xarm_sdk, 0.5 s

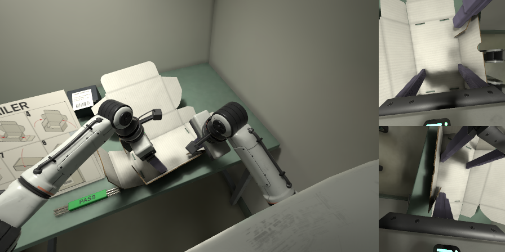R 449 -188 54, 40 12 -91, 90 13 41, 0. L 493 -57 17, 3 -24 -97, -99 -14 0, 106. Base. Head -24 50. Camera 137 -31 581, 59 -26 -76, -41 -91 0
right.set_servo_cartesian([448.9, -187.5, 53.7, 155.5, -3.3, 99.8])
right.set_gripper_position(0)
left.set_servo_cartesian([493.1, -57.0, 17.2, -180.0, -14.2, -82.1])
left.set_gripper_position(706)
base.move(0.0, 0.0, 0.0)
head.move(-24.1, 49.9)

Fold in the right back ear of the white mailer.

right.set_servo_cartesian([484.9, -252.3, 62.6, 156.9, -4.6, 100.2])
left.set_servo_cartesian([492.9, -57.0, 1.4, -179.5, -14.2, -82.1])
head.move(-24.0, 49.9)
